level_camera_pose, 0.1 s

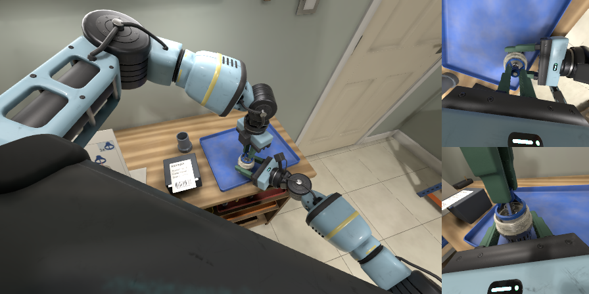R 87 538 352, -76 25 61, 63 0 78, 60. L 97 465 347, -1 100 0, 54 1 -84, 18. Base. Head 23 52. Camera 586, 0 78 62, 100 0 0
R522635338424525561563500578060 L524616337499600500554501416018 B500500500 E500500

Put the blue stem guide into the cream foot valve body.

R522635338424525561563500578050 L524618337499600500554501416015
